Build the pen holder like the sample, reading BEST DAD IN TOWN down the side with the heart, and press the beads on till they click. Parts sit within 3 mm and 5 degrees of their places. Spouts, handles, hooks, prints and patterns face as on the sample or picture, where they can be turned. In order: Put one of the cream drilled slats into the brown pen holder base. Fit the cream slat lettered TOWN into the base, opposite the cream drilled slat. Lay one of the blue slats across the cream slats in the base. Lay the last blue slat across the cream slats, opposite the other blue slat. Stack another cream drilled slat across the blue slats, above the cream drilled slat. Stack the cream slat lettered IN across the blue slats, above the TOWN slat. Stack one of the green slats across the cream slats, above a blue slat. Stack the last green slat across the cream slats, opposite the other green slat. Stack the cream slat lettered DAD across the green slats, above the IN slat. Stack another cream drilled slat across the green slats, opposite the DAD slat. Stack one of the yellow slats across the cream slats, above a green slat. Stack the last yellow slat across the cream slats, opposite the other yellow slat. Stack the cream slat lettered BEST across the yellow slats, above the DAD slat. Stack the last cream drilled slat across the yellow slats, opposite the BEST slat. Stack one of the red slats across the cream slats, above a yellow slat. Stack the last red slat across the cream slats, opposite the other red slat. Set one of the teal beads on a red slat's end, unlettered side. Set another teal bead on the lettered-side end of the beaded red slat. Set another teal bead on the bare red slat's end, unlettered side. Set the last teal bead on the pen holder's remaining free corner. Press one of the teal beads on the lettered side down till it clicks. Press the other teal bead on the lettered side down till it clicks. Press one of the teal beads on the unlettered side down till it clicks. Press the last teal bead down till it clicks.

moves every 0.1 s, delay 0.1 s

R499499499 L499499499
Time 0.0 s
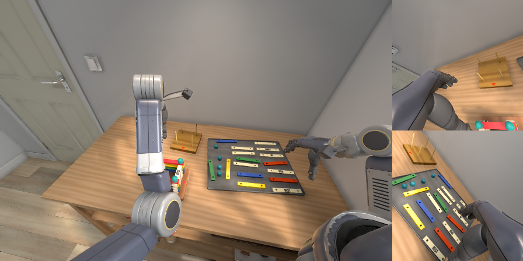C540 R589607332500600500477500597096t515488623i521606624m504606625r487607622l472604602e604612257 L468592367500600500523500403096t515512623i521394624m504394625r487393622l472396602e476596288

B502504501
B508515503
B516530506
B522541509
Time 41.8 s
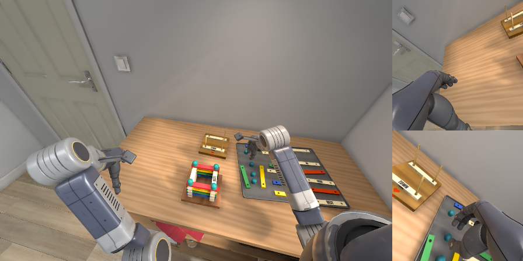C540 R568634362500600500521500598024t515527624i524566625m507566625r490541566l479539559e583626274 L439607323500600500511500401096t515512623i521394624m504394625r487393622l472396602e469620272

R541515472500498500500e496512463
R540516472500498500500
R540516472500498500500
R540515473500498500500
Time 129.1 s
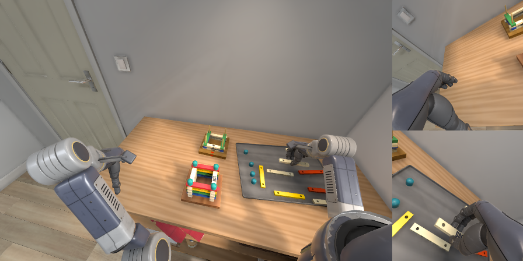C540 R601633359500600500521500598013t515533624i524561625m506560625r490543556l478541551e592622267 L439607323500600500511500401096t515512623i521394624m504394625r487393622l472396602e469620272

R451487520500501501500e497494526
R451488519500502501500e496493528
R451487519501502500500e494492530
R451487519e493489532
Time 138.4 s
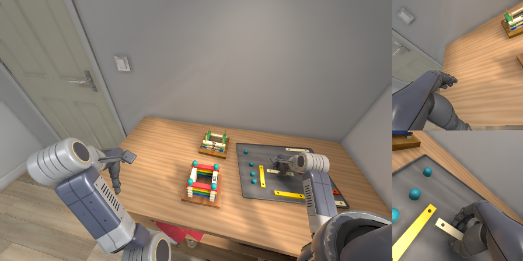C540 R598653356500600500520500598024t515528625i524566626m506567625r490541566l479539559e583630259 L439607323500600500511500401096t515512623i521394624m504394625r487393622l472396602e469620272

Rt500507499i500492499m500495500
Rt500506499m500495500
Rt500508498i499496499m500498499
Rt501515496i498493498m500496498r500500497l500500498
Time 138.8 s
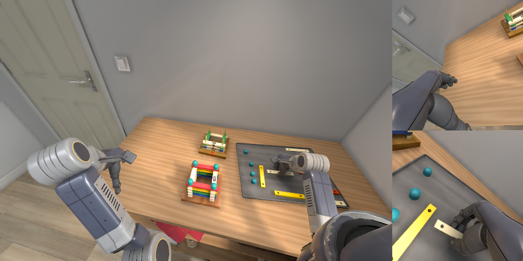C540 R598653356500600500520500598016t515530625i525560626m506561626r490541566l479539559e583630259 L439607324500600500511500401096t515512623i521394624m504394625r487393622l472396602e469620272

Rt502523492i498490496m500493496
Rm500492496r500500497l500500497
Rt503522492i498489496m499491496r500500497
Rm499491496r500500497l501501498
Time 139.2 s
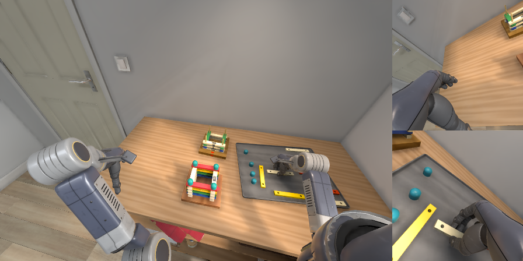C540 R598653356500600500520500598013t515532625i524559625m507561625r490540563l479539557e583630259 L439607323500600500511500401096t515512623i521394624m504394625r487393622l472396602e469620272

Rr500500497l501501498
Ri498488496r500500497l500501498
hold
R499499500r500501497l500500498
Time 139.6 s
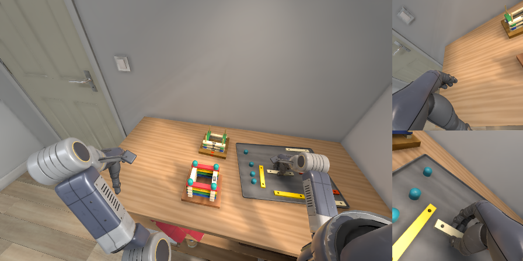C540 R598653356500600500520500598013t515533625i524559626m506561625r490540559l479541554e583630259 L439607323500600500511500401096t515512623i521394624m504394625r487393622l472396602e469620272

R499492500
R498482501l500501498
R491469506
R481462513500501500500r499501499l500501499e519484522
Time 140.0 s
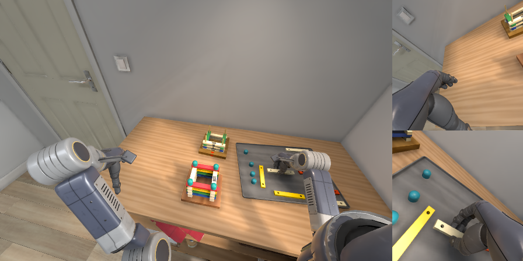C540 R597648356500600500521500598013t515533624i525559626m506561625r490541557l478541552e585628262 L439607323500600500511500401096t515512623i521394624m504394625r487393622l472396602e469620272

R470467523
R462477529500501500500
R459482532500502500500
R459483532
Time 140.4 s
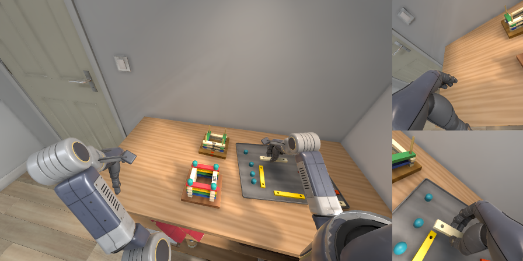C540 R584636368500600500522500598013t515533624i525559626m506561625r490542556l478542551e590621277 L439607323500600500511500401096t515512623i521394624m504394625r487393622l472396602e469620272

R459483532501502500500
R459483532501502500500e493479541
R459483532e489476541
R459483532500502500500e483476540
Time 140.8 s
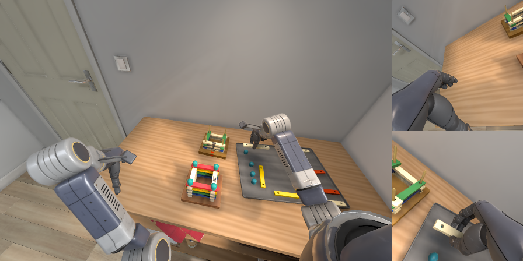C540 R567629382500600500525500597013t515533624i525559626m506561625r490542556l478542551e587611294 L439607323500600500511500401096t515512623i521394624m504394625r487393622l472396602e469620272

R459483531e479476539
R458484531501502500500e475476537
R458486532e471475534
R458489533501501500500
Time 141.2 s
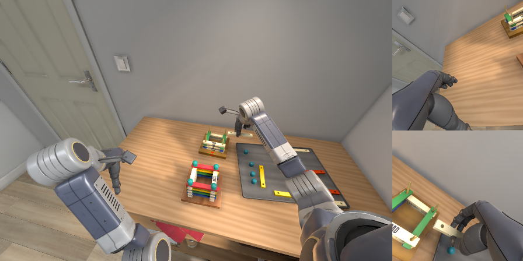C540 R549622397500600499528501596013t515533624i525559626m506561625r490542556l478542551e576600311 L439607323500600500511500401096t515512623i521394624m504394625r487393622l472396602e469620272

R459493532501502500500
R461496530
R470498523501501499500
R481499515
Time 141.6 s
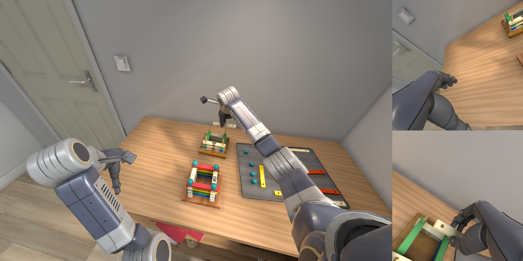C540 R532620411500600499529501596013t515533624i525559626m506561625r490542556l478542551e561590321 L439607323500600500511500401096t515512623i521394624m504394625r487393622l472396602e469620271

R491499506501501500500
R498499501
hold
hold
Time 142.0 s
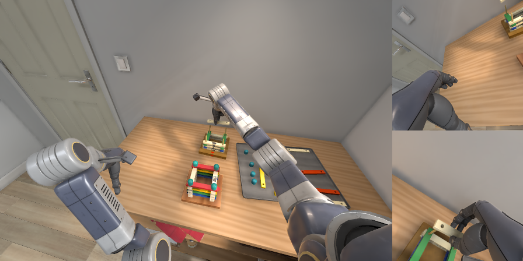C540 R528620414500600500530500595013t515533624i525559626m506561625r490542556l478542551e558589322 L439607323500600500511500401096t515512623i521394624m504394625r487393622l472396602e469620271

R500502498500503500500
R500505498500507500500
R500508499
R500508499t504521493r500501499
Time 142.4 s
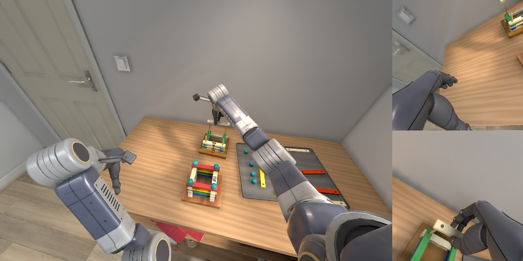C540 R529621414500600500536500593013t515533624i525559626m506561625r490542556l478542551e557589322 L439607323500600500511500401096t515512623i521394624m504394625r487393622l472396602e469620271

R500507498
R500506498
R500506499
R500506499
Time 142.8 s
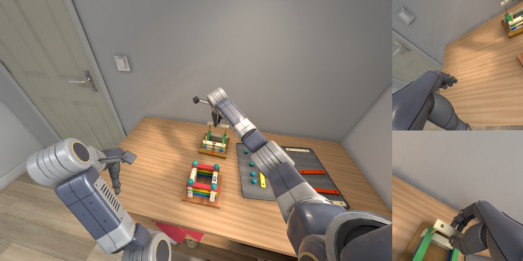C540 R529625414500600500536500593013t515533625i525560626m506561625r490543556l478542551e557591321 L439607323500600500511500401096t515512623i521394624m504394625r487393622l472396602e469620271

R499505499
R500504498
R500502498
R500500499
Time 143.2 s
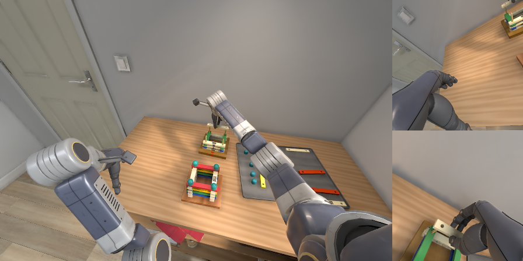C540 R529628414500600500536500593013t515532625i525559626m506561625r490543556l478542551e557592321 L439607323500600500511500401096t515512623i521394624m504394625r487393622l472396602e469620271

hold
hold
R499506499
R499513499
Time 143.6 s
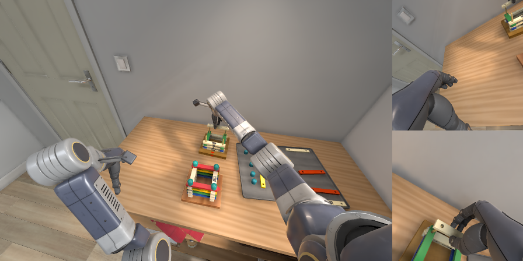C540 R529628414500600500536500593013t515532625i525559626m506561625r490543556l478542551e557592321 L439607323500600500511500401096t515512623i521394624m504394625r487393622l472396602e469620271

R500521498
R500524498e499506498
R500519499
R500510499t503516495i498491497m500493498
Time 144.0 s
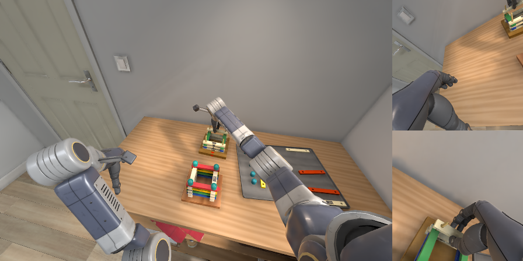C540 R529637414500600500536500593013t515532625i525559626m506561625r490543556l478542551e557595320 L439607323500600500511500401096t515512623i521394624m504394625r487393622l472396602e469620271

R500504498t501506499i499497499m500498499
Rt500499500i500501500m500501500
Rt500498500i500502500m500502500
Rt500497500i500503500m500503500
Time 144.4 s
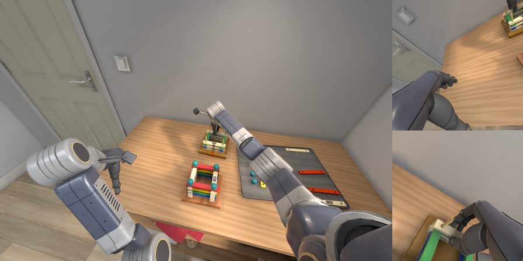C540 R529639414500600500536500593016t515531625i525561626m506562625r490543556l478542551e557596319 L439607323500600500511500401096t515512623i521394624m504394625r487393622l472396602e469620271

Rt500496500i500504500m500504500
Ri500505500r500499504l501498502
R499498499r500499503l500499503
Rt500500499r500498506l501498506
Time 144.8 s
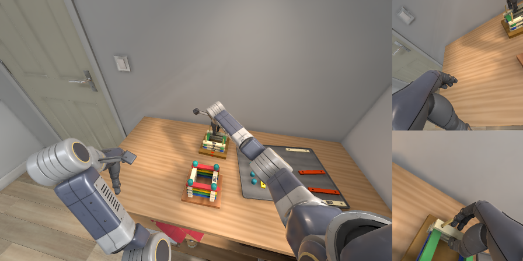C540 R529639414500600500536500593025t515527625i525566626m506566625r490542558l478541552e556596319 L439607323500600500511500401096t515512623i521394624m504394625r487393622l472396602e469620271

Ri499500499
Ri499500500l500500503
Rr500500502l500500502
Rr500500502l500500502
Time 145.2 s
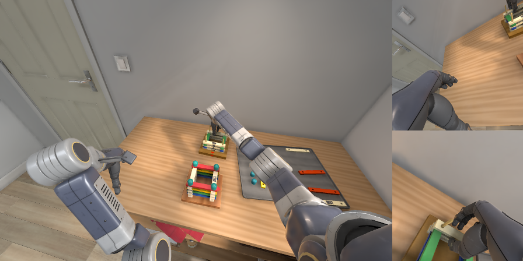C540 R529639414500600500536500593025t515527624i524567626m506566625r490540564l478539558e556596319 L439607323500600500511500401096t515512623i521394624m504394625r487393622l472396602e469620271

Rr500500502
Rr500500502
R500498499r500500502
R500491499
R500481498
R502467495500498500500
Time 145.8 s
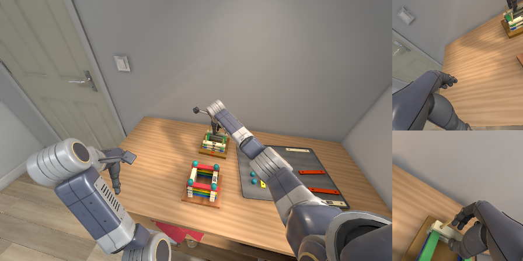C540 R529635414500600500536500593025t515527624i524567626m506566625r490540566l478539559e557595320 L439607323500600500511500401096t515512623i521394624m504394625r487393622l472396602e469620271

R505458491500495500500
R511466484500489500500
R516481477500484500500
R520495473500482500500e534516483
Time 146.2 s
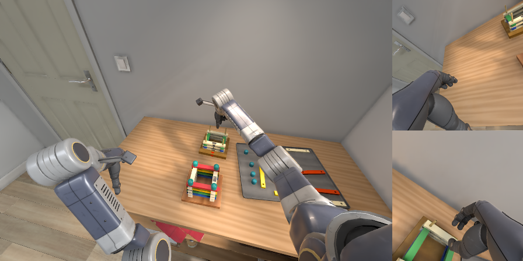C540 R533622408500600500522500598025t515527624i524567626m506566625r490540566l478539559e566596317 L439607323500600500511500401096t515512623i521394624m504394625r487393622l472396602e469620271

R520502473499481500500
R519506473499481500500
R518507474500481500500
R518508474500481500500
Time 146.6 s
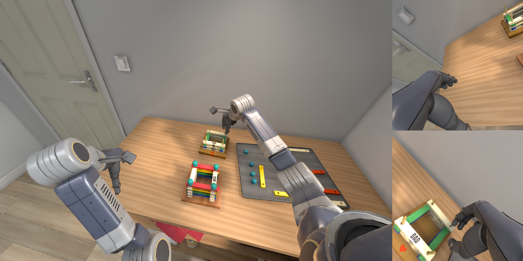C540 R541624397500600501493499600025t515527624i524567626m506566625r490540566l478539559e579604307 L439607323500600500511500401096t515512623i521394624m504394625r487393622l472396602e469620272

R518510473499481500500
R519511473499481500500
R519511473500481500500
R519511474500481500500e515510477
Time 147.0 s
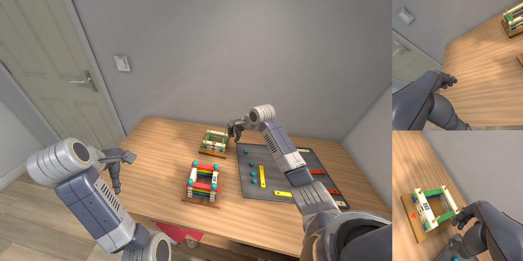C540 R550629385500600501465499594025t515527624i524567626m506566625r490540566l478539559e586611296 L439607323500600500511500401096t515512623i521394624m504394625r487393622l472396602e469620272

R518511474499481500500
R519511474499481500500
R518511473500481500500
R519511473500481500500
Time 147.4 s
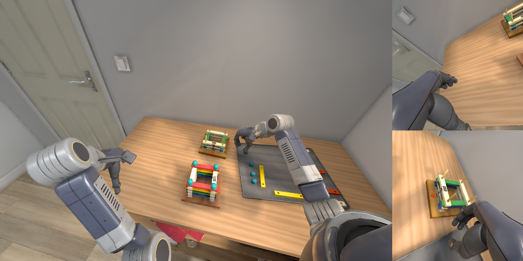C540 R558634374500600500440500580025t515527624i524567626m506566625r490540566l478539559e590615286 L439607323500600500511500401096t515512623i521394624m504394625r487393622l472396602e469620272

R519511474500481500500
R519511474500481500500
R518511474499481500500
R519511474499481499500e508499488
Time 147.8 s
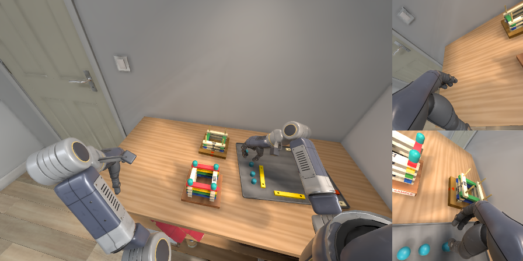C540 R566639363500600500420499560025t515527624i524567626m506566625r490540566l478539559e592617279 L439607323500600500511500401096t515512623i521394624m504394625r487393622l472396602e469620272

R519511474500481499500e508498488
R519511473500481500500e507499489
R518511474499482500500
R514509480500485500500
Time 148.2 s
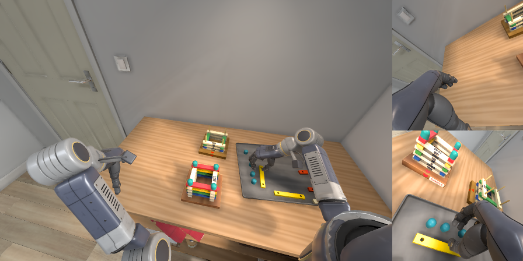C540 R574644352500600500406500535025t515527624i524567626m506566625r490540566l478539559e595617274 L439607323500600500511500401096t515512623i521394624m504394625r487393622l472396602e469620272

R509505486500490500500
R504502492499495500500
R501500497
hold
